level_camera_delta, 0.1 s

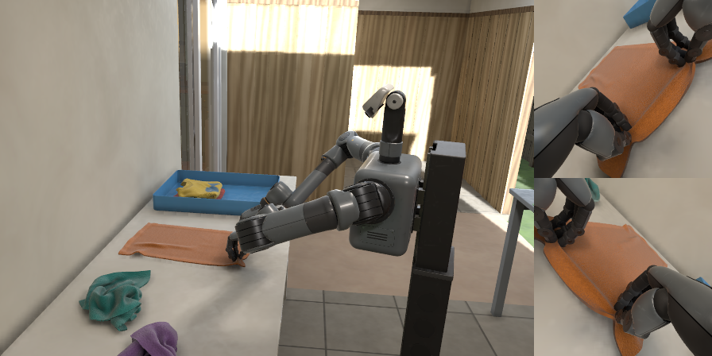R -51 785 1702, -9 100 2, -99 -9 -9, 0, tips 18 44 121, 24 57 125, 6 58 124, -13 52 121. L -78 786 1534, -9 100 1, 89 8 -44, 0, tips 18 -44 121, 25 -60 125, 6 -58 125, -13 -53 121. Base. Camera 1605, 1 30 95, 100 -3 0

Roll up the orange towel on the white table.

R514495499501500505500t504525487i498480492m500489495r500500500 L513496497501500505500t503476487i498521491m500511495r500500500 B500500500
